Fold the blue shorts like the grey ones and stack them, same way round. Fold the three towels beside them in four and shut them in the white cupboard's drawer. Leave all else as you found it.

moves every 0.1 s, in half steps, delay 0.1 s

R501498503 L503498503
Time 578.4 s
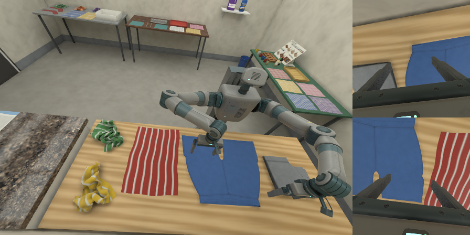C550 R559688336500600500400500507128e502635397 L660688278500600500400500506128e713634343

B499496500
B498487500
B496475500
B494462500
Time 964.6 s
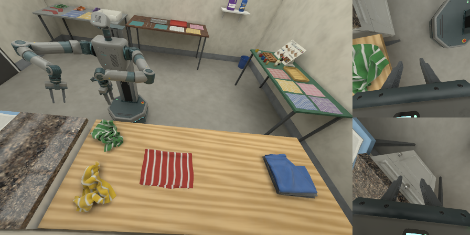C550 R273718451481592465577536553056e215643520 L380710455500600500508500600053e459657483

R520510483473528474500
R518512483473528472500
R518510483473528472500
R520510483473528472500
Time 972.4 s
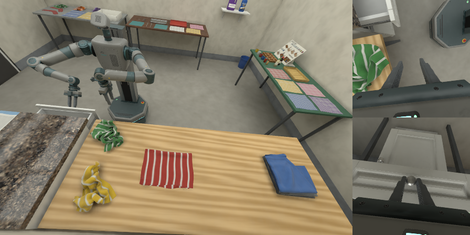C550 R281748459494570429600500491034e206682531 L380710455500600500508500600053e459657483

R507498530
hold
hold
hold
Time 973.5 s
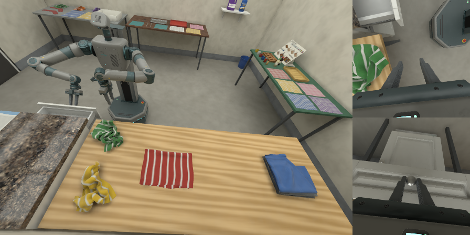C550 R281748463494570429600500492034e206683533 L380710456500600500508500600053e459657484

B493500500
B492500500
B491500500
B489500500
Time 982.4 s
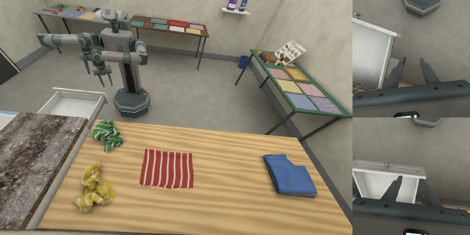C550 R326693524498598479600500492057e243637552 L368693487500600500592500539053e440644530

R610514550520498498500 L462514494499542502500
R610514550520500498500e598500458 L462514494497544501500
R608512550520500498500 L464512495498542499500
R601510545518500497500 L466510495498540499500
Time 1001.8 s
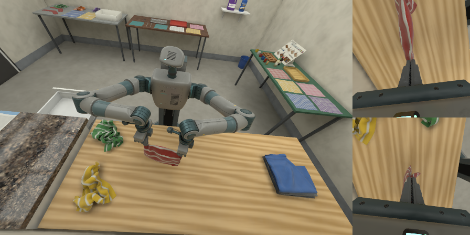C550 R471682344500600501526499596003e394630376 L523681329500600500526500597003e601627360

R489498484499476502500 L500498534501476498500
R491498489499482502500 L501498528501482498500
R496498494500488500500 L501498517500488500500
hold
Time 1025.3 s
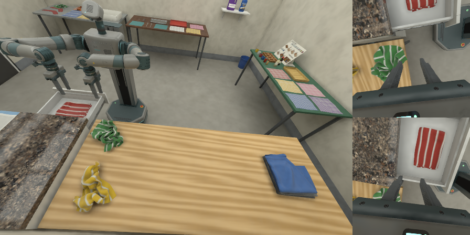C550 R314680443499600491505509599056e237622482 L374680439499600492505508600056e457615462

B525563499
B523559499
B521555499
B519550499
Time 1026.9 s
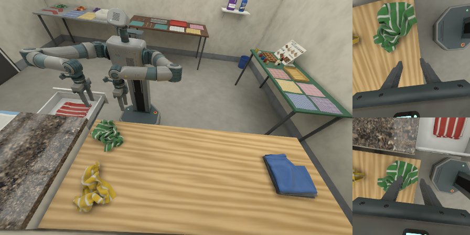C550 R363680418499600491506509599056e287622458 L423680414499600492506508599056e507615437

hold
hold
R503502499501494503500 L503500503
R509506492504486506496 L509502505
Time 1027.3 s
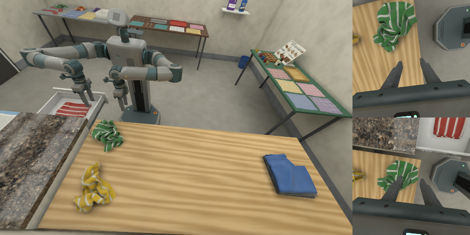C550 R364680418499600491506509599056e287622458 L424680414499600492506508599056e508615437

R515514486510476509500 L515506505
R519518479513468513500 L521508507502500501497
R523522476515462513500 L523510507503502499500
R523522476516460516497 L525510508
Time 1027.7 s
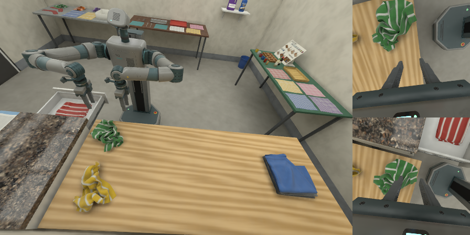C550 R366682415495600496492504600052e291623454 L426681414499600492506508600053e509615437

R523522476516460516500 L524510510503502499500
R523522476516460516500e570496466 L524510510
R523522474516458516500e571492469 L524510510502500501500
R523522474516458516496e574484472 L523508507502500501500
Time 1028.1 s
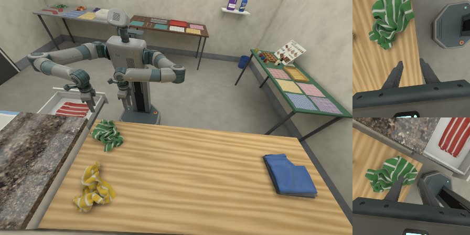C550 R369686411487599503471493595049e301624449 L430683415499600493507507600053e513617438

R523522474516458516500e576490472 L523508507
R521522475514460515500e578486475 L523510507503502499497
R521522473514460515500e581480478 L523510507
R521522473514460515496e582480480 L525510508503502499500
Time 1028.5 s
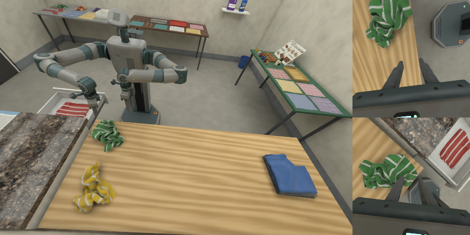C550 R373690406477597508451481585045e313622444 L434685416499600494507506600050e516618440

R521522473514458515500e585490479 L524510510
R521522475516458516500e582504480 L524510510
R521522475516458516500e585502484 L522510509502500501500
R521524475516460516497e588500487 L522510509503500499500
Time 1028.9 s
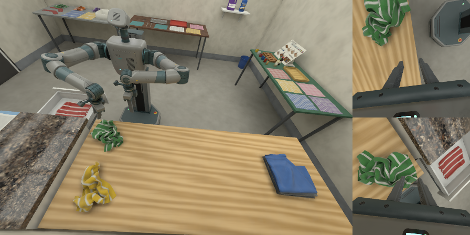C550 R376693402467594510435470570041e326619441 L438687417499600495508505600050e519620441

R521522473514460515500e586506488 L522510509504502499500
R521522473514460515500e583514489 L522508509503502499497
R521522473514458515500e585512492 L523508507
R521522475516458516496e590508496 L523508507502500501500
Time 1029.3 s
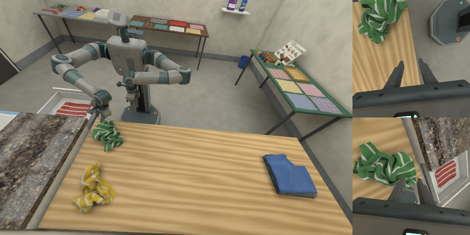C550 R380697398459590511426460554038e339619439 L441688418500600497508503600047e523621443

R521522475516458516500e585514498 L522510509
R521522475517460514500e580522499 L522510509503500499500
R521522473515460513500e574530499 L522510509503502499500
R519522475514460515497 L520508509
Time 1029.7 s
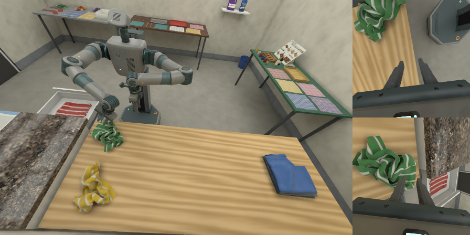C550 R384701393448585508420448529034e352621438 L445690419500600498509502600047e526623445

R518522476514462515500 L518508508
R515518480513464513500 L516508507
R514514483510472509500 L515506507502500501500
R510510489506478506500 L511504506
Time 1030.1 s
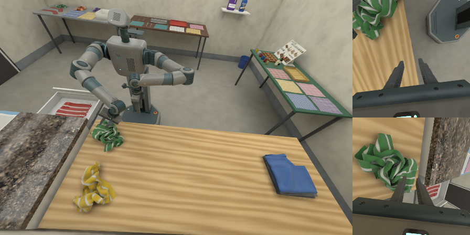C550 R387705389441580503420441508031e362626439 L449692420500600499509501600047e529624446

hold
R501502498501494503500
hold
hold
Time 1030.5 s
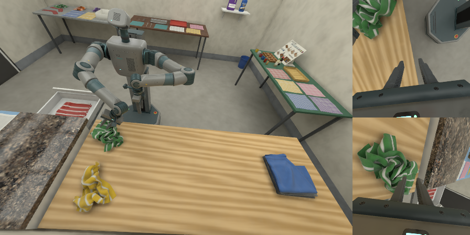C550 R388706388439579501421439501031e365627439 L450692420499600500509500600047e530625447

hold
R492506499
R487518496499500502497
R475532492501502504500
R468544488500504506500
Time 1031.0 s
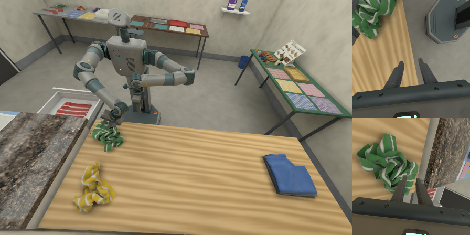C550 R387707387438579501421438501028e366628439 L450692421499600500509500600047e530625447

R461552485500504506500
R459556484500504506497
R461552485500504506500
R466546487500504506500
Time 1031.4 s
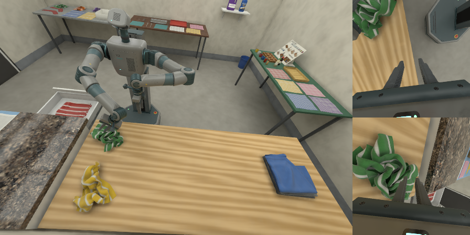C550 R382715385436577502424436502025e366635438 L450692420499600500509500600047e530625447

R474536489
R479528493499502504500
hold
hold
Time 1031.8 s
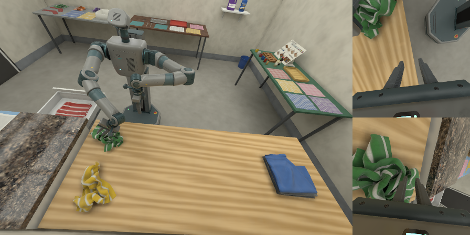C550 R378722382433575504426433504025e367641438 L450692420499600500509500600047e530625447

R496500501
hold
hold
hold
R494502504500500500509
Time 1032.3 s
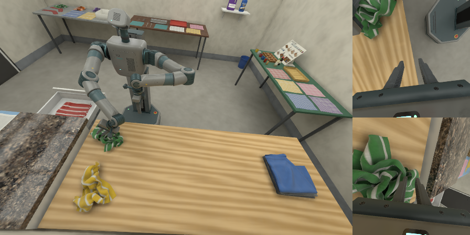C550 R377723382433574504426433504025e367642438 L450692420499600500509500600047e530625447

R489506507500500500521
R483512507
R479516508
R479520508498502499500
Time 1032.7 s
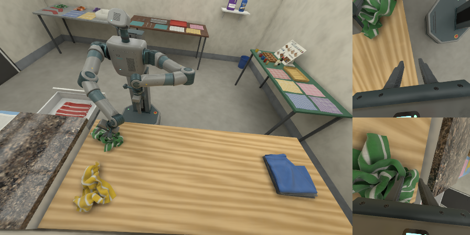C550 R376724382433574504426433504046e366642438 L450692420499600500509500600047e530625447

R480522508
R483524507
R487524506
R490520505
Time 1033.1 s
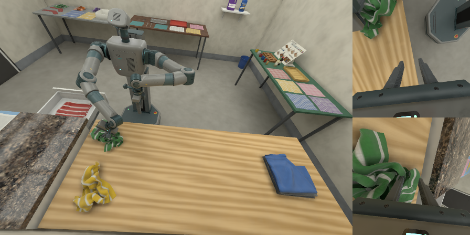C550 R373728383433574504426433505046e363644437 L450692420499600500509500600047e530625447

R492514504
R495508503
hold
hold
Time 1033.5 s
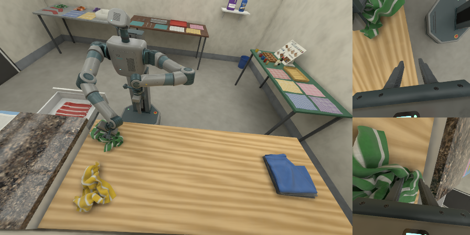C550 R372730383433574504426433505046e363645437 L450692420499600500509500600047e530625447

hold
hold
hold
hold
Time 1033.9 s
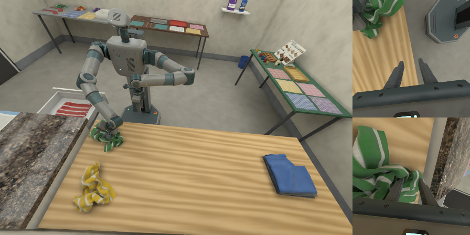C550 R372731383433574504426433505046e363646437 L450692420499600500509500600047e530625447

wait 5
R501494503
R506488502
R510482503
R511476504502498501500
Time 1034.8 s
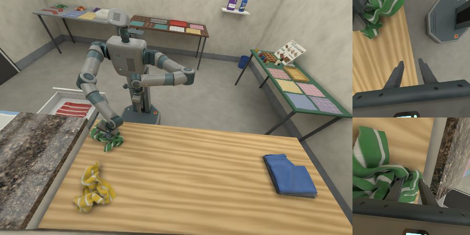C550 R373730383433574504426433505046e363645437 L450692420499600500509500600047e530625447

R509474505
R504472508
R498476512
R495478515
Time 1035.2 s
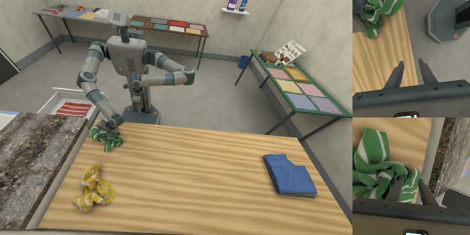C550 R374726384433574504426433504046e364643438 L450692420499600500509500600047e530625447

R493484516
R491486514
hold
R496494507
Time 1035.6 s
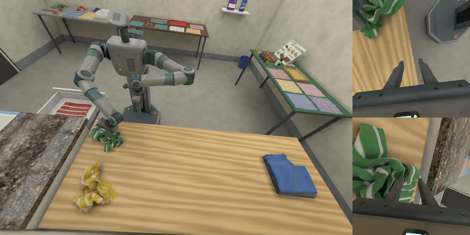C550 R373724385433574504426433504046e361640437 L450692420499600500509500600047e530625447

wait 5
R497498503
hold
hold
hold
R501488503
R504478501499502497500
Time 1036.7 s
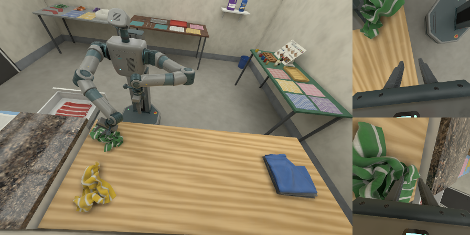C550 R373723386433574504426433504046e360640437 L450692420499600500509500600047e530625447

R508470501
R509468499
R509466499
R509468499
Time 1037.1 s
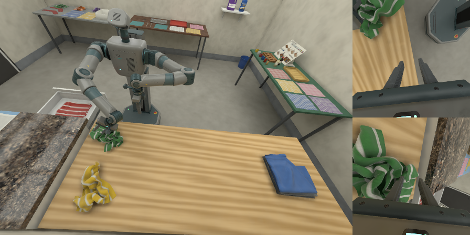C550 R374719386434575504425433505046e361637437 L450692420499600500509500600047e530625447

R506476502
hold
hold
hold
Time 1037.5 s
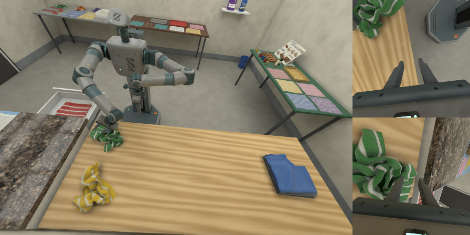C550 R375716385434575504425434505046e361635437 L450692420499600500509500600047e530625447

hold
R496498501498500493500
R494498500498500487500
R489498501497502476500
R485500501498502468500
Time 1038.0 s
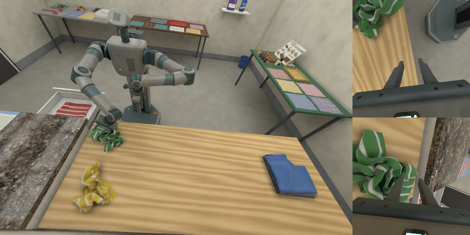C550 R375716385437577504423436505046e360634437 L450692420499600500509500600047e530625447

R485500501497502463500
R485500501498502461500
R487500502497502459500
R485500501497502459500
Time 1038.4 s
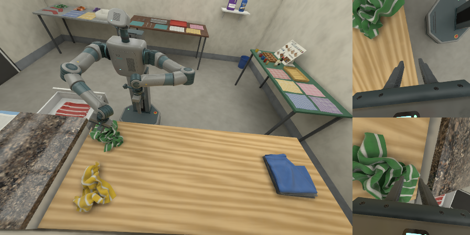C550 R373717385452588503412452507046e346631437 L450692420499600500509500600047e530625447

R485500501497502459500
R485498501497502459500
R485498501497502459500
R485498501497502459500
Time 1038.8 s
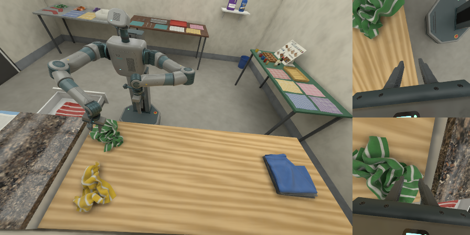C550 R371717385473596502404473508046e330629439 L450692420499600500509500600047e531625447

R485500501498502461500
R487500502499502466500
R489500503499500472500
R493500502498500480500
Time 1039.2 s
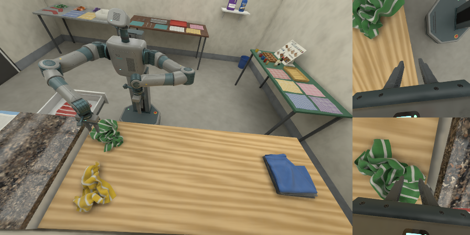C550 R369717385493600501401493510046e315631442 L450692420499600500509500600047e531625447

R496498501498500487500
R497498501e493500502
Re503496499
hold
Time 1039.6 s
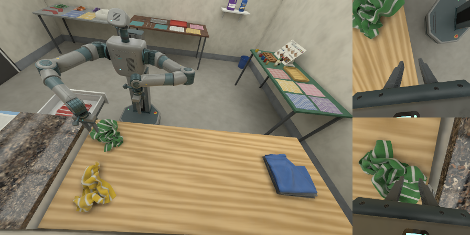C550 R368717385500600500400500510046e309633444 L450692420500600500509500600047e531625447

hold
hold
R496506505500494500500
R491514508500486500497
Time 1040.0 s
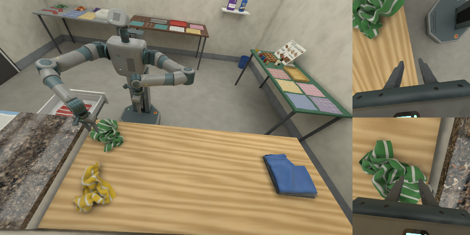C550 R368717385501600500400501510046e309632444 L450692420500600500509500600047e531625447

R486528510501476498500
R481536513499468496500
R481540513499466496500
R481538513499466496500
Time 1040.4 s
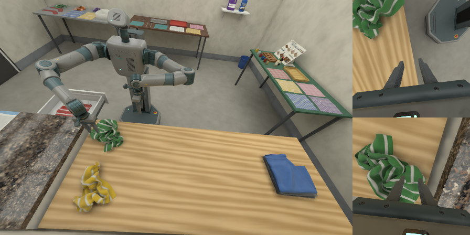C550 R366722386502600500400502497043e307634445 L450692420499600500509500600047e531625447

R486532512501472496500
R489522509501480498500
R492514506501488498500
hold
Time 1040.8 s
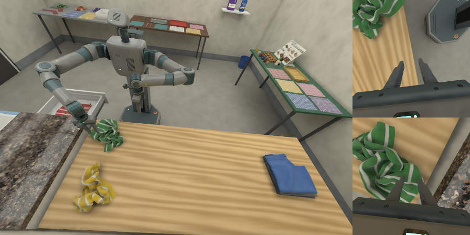C550 R364727387503600501402504482043e304638446 L450692420500600500509500600047e531625447

hold
R499498502
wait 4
R501498503
hold
hold
hold
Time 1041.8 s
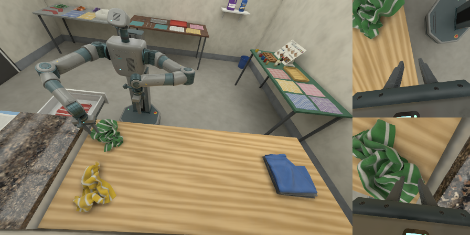C550 R364727387504600501402504480043e303639446 L450692420500600500509500600047e531625447

R499498502
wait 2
R499504502
R499510502
R499514502
R499516502
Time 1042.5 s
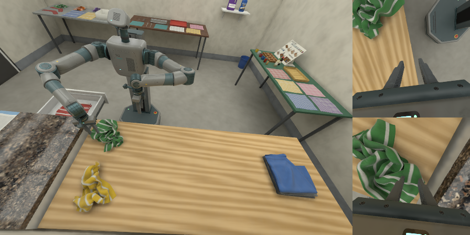C550 R364728387504600501402504480043e303639446 L450692420500600500509500600047e531625447

R499516502
R499518502
R497518501
R497518501
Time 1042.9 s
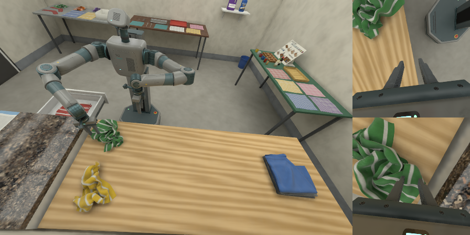C550 R364731387504600501402504480043e304641446 L450692420500600500509500600047e531625447

R497516501
R499516502498498499500
R499516502
R499516502
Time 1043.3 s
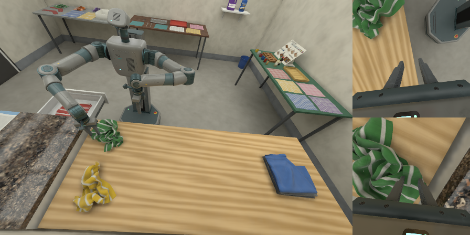C550 R364734387504600501402504480043e304643446 L450692420500600500509500600047e531625447

R499512502
hold
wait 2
R499502504
R499504504
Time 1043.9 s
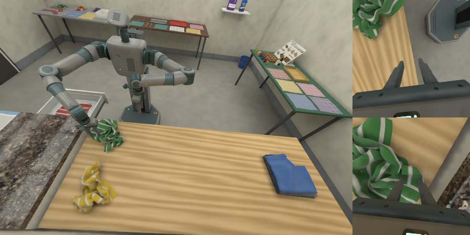C550 R364736387504600500402504480043e304644446 L450692421500600500509500600047e531625447

R499506504
hold
R499506502
R499508502
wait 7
R499506504500500500500
hold
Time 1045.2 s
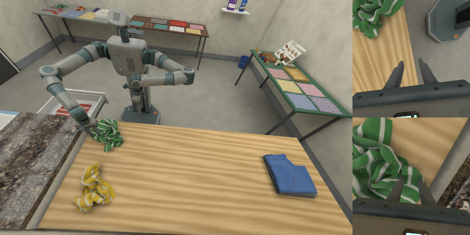C550 R364736387505600500402505480043e304644446 L450692421500600500509500600047e530625447

R499508504
hold
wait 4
R499506502502500501500
hold
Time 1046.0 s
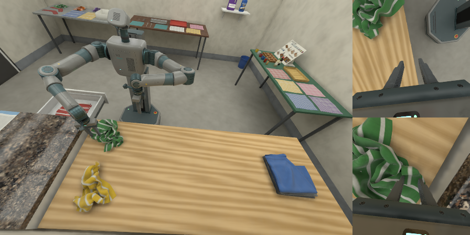C550 R364736387505600500402505480043e303645446 L450692421500600500509500600047e530625447

R499508504503500499500
hold
hold
hold
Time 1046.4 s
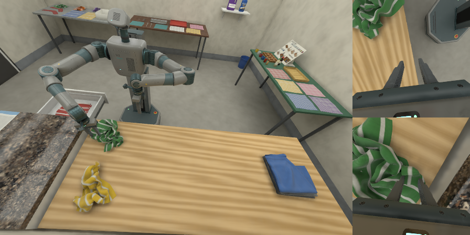C550 R364736387506600501402506479043e303645446 L450692421500600500509500600047e530625447

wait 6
R499506502500500500500
hold
R499508504
hold
hold
